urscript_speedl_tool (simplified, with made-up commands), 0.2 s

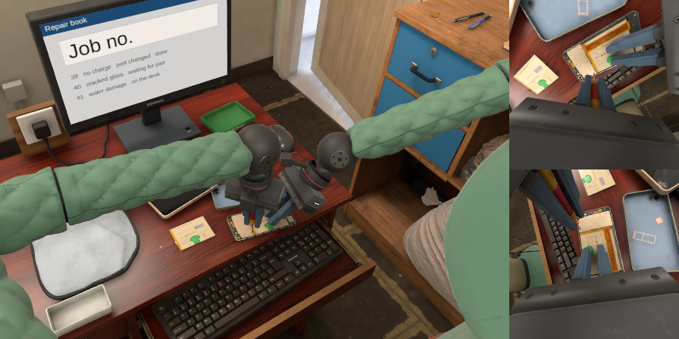R 71 803 646, -62 74 -25, -37 0 93, 13. L 27 768 608, 0 100 0, 95 0 -33, 13. Base. Camera 824, 3 71 70, 100 -4 0

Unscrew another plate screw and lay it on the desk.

right: speedl(in_tool([0.000, 0.000, 0.000, 0.00, 0.00, 0.00]), a=5)
right: rq_move(225)
left: speedl(in_tool([0.003, -0.003, 0.007, 0.00, 0.00, -1.05]), a=5)
left: rq_move(255)
set_base([0.000, 0.000, 0.00])
